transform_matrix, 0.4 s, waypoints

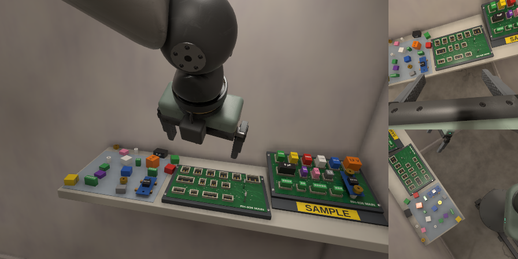R 577 -216 230, 46 40 -79, 54 -83 -11, 110. Base. Camera 323 -486 401, 61 70 -37, 77 -63 6
matrix: 0.703 0.543 0.460 0.577 0.381 -0.833 0.400 -0.216 0.601 -0.106 -0.792 0.230; gripper: 0.110
base: 0.000 0.000 0.000

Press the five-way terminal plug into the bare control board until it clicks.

matrix: 0.495 0.650 0.577 0.643 0.421 -0.760 0.495 -0.203 0.760 -0.002 -0.650 0.196
